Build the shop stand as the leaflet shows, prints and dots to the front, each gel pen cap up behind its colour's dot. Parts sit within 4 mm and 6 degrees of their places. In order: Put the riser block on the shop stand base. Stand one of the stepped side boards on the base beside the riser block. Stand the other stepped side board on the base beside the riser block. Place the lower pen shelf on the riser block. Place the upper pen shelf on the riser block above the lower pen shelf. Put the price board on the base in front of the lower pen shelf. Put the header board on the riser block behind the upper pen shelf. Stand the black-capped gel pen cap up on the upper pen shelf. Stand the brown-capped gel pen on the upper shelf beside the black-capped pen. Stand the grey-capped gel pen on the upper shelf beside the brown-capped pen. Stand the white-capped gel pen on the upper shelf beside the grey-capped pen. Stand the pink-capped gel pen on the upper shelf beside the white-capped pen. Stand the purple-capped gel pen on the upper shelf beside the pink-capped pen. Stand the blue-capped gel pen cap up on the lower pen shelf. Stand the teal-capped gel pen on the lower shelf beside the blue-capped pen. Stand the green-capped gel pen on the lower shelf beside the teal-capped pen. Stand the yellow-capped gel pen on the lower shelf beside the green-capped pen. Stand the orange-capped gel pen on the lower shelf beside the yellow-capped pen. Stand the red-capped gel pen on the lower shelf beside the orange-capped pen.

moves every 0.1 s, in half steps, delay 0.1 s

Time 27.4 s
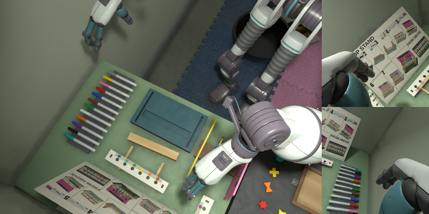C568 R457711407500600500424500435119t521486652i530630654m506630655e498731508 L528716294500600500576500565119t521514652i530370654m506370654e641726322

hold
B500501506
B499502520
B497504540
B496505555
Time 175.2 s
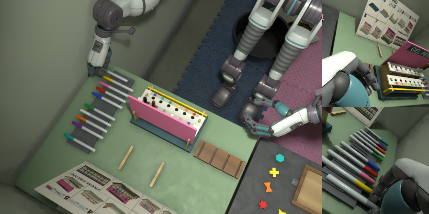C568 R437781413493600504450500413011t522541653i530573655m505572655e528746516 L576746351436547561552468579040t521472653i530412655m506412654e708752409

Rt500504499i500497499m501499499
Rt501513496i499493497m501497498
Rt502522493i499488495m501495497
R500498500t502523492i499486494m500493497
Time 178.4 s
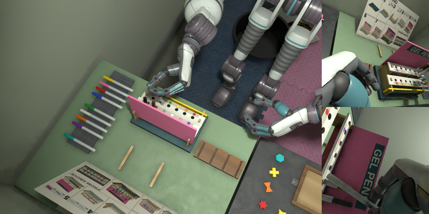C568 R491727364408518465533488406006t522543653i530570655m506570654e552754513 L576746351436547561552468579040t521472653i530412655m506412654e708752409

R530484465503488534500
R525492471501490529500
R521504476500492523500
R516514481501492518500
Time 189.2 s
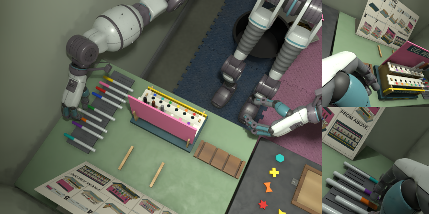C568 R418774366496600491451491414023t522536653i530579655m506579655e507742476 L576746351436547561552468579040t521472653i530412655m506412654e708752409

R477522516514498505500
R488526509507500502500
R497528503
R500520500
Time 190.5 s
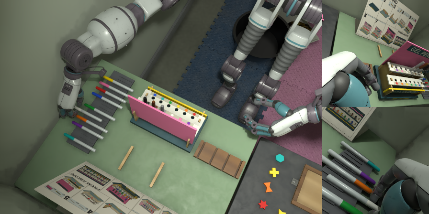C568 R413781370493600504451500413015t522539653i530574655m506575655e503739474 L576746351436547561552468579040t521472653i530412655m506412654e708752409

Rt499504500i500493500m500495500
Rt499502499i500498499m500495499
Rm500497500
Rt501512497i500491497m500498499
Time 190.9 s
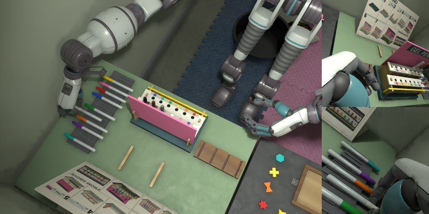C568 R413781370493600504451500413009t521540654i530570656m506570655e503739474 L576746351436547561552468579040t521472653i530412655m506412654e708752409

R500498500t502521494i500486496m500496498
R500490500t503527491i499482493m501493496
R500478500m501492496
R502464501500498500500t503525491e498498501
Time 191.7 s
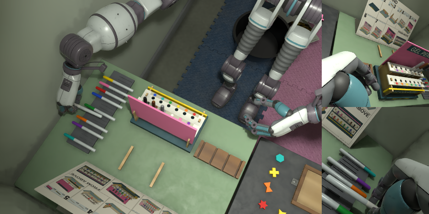C568 R414772370490599503453498412006t521543653i529568655m506570655e503739476 L576746351436547561552468579040t521472653i530412655m506412654e708752409

R558438507497486534500
R562436508495484535500
R564436508495482535500
R567436509495482536500
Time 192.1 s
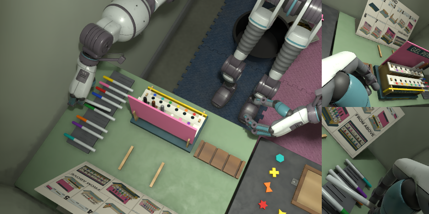C568 R424759372468595498463486408006t521543653i529568655m506570655e509742488 L576746351436547561552468579040t521472653i530412655m506412654e708752409

R567438509495484536500
R570442508495484536500
R574442507498484538500e539512546
R580446506498486538500
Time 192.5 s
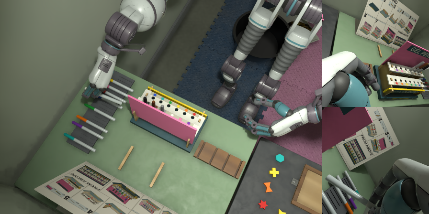C568 R437746373445583490479476405006t521543653i529568655m506570655e515744500 L576746351436547561552468579040t521472653i530412655m506412654e708752409

R586452506498486538500
R594456504500486537500
R602462504502488539500
R610470502502490539500
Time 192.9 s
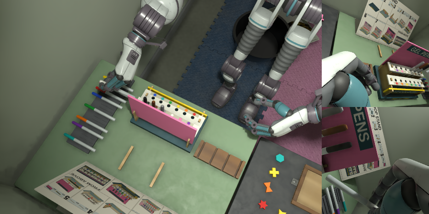C568 R453735374427566483496472404006t521543653i529568655m506570655e525747508 L576746351436547561552468579040t521472653i530412655m506412654e708752409

R615478498502492537500
R614482492503492536500
R610484485506490538500
R599488476506488540500
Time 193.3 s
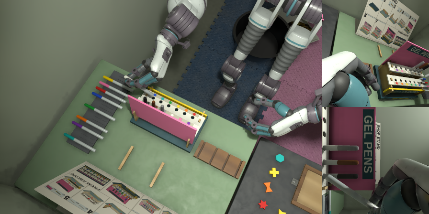C568 R475728373413545479510474404006t521543653i529568655m506570655e541752512 L576746351436547561552468579040t521472653i530412655m506412654e708752409

R587490469506486538500
R572492460506486538500
R560494453506484538500
R550496447505482536500
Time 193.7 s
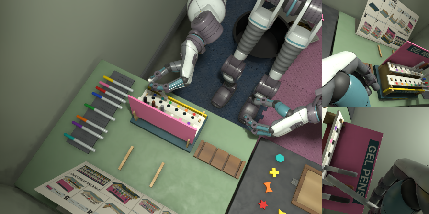C568 R493725367406522473524483404006t521543653i529568655m506570655e551754512 L576746351436547561552468579040t521472653i530412655m506412654e708752409

R543496445507482533500
R535500451506484530500
R528504457505486526500
R522516467503488520500
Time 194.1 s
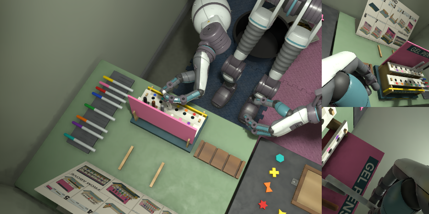C568 R502723356407501463537495407006t521543653i529568655m506570655e549755508 L576746351436547561552468579040t521472653i530412655m506412654e708752409

R517522477502490516500
R509528487
R503524495501498504500
hold
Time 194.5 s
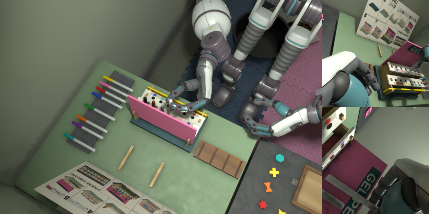C568 R506726350410491457543501410006t521543653i529568655m506570655e549755507 L576746351436547561552468579040t521472653i530412655m506412654e708752409

R500506500500498500500
Rt505525491
hold
hold
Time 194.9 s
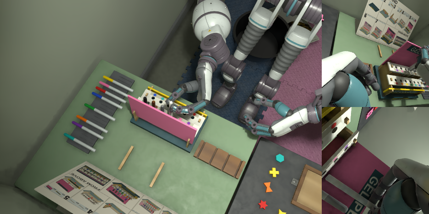C568 R506728350410491456544502410006t521543653i529568655m506570655e550755508 L576746351436547561552468579040t521472653i530412655m506412654e708752409

R500500500496500501500
R499502498494502502500
R501508498494502502500
R501508498
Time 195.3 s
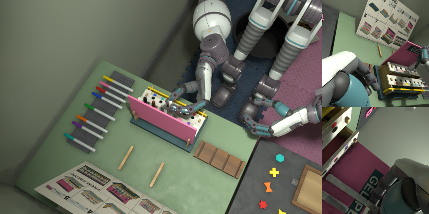C568 R506728350410490457544501410006t522543653i529569655m506570655e553756507 L576746351436547561552468579040t521472653i530412655m506412654e708752409

R500510500496500501500
R498508501
R500510500
R500508500
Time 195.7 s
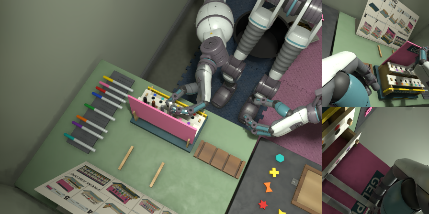C568 R506730350410488457543498410006t522543653i529569655m506570655e560757507 L576746351436547561552468579040t521472653i530412655m506412654e708752409

R500510500
R500510500
R500510500m500491495
R500510500502500499500
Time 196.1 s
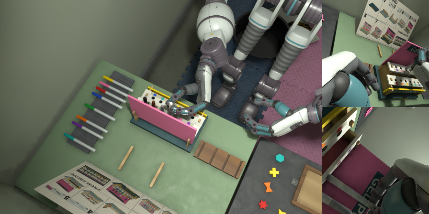C568 R506731350410487457543498410006t521543653i529569655m506570655e561757507 L576746351436547561552468579040t521472653i530412655m506412654e708752409

hold
hold
R498504499
R498500499
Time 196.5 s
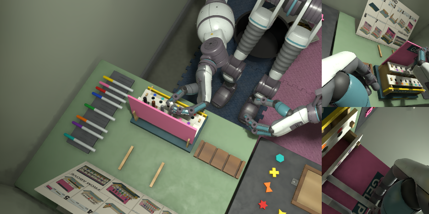C568 R507731350410487457543498410006t520543653i529569655m505569654e561757507 L576746351436547561552468579040t521472653i530412655m506412654e708752409

R498496499
R500492500
R500490500
R500492500m501493496
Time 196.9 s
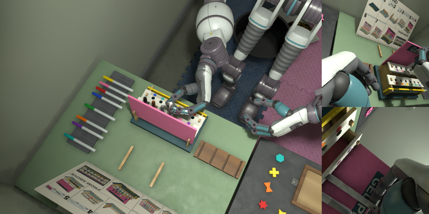C568 R506730350410488457543499410006t522543653i529569655m506569654e559757507 L576746351436547561552468579040t521472653i530412655m506412654e708752409

R500496500
hold
hold
hold
R500500500502500499500
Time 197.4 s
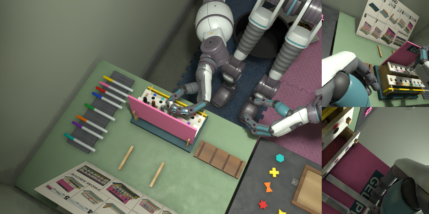C568 R506729350410488457543499410006t522543653i529569655m506569654e558757507 L576746351436547561552468579040t521472653i530412655m506412654e708752409

R500502500506500498500
R500502500506500498500
R500502500506500498500
R502502499
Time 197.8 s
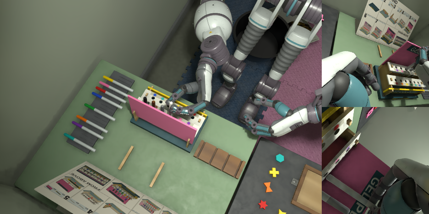C568 R506730350410490457543501410006t522543653i529569655m506569654e554756507 L576746351436547561552468579040t521472653i530412655m506412654e708752409

R500504500
R500510500499500498500
R500510500
R500510500
